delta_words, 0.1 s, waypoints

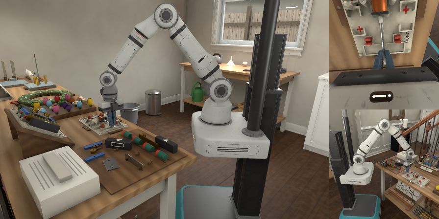R -255 427 1006, 0 100 0, 74 0 67, 7. Base. Camera 459, 0 33 94, 100 0 0

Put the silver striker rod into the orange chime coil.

R left 7 away 9 close 7 B501500500
